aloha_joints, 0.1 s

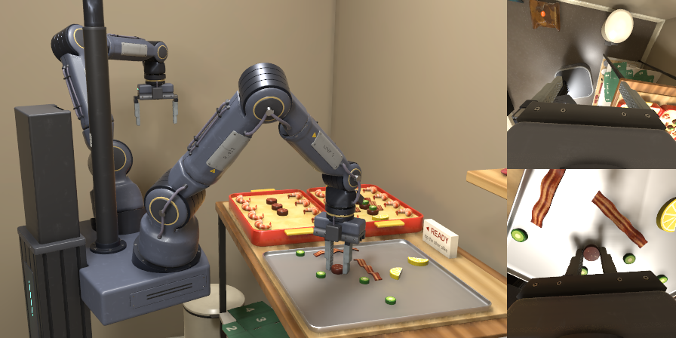R joints 50 26 32 109 -44 50 -18, 390 -380 31, 0 0 -100, 43 -90 0, 31. L joints -10 -7 -31 95 -23 84 54, 311 432 265, 0 0 -100, 96 -27 0, 110. Torso joints 518. Base. Camera -488 -1331 601, 54 80 -25, 83 -56 0
[-0.169, -0.126, -0.542, 1.660, -0.393, 1.461, 0.944, 1.00, 0.876, 0.446, 0.555, 1.907, -0.763, 0.866, -0.310, 0.28, 0.518, 0.000, 0.000, 0.000]

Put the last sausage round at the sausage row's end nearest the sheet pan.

[-0.168, -0.127, -0.542, 1.660, -0.393, 1.461, 0.943, 1.00, 0.876, 0.420, 0.569, 1.899, -0.734, 0.894, -0.327, 0.26, 0.518, 0.000, 0.000, 0.000]
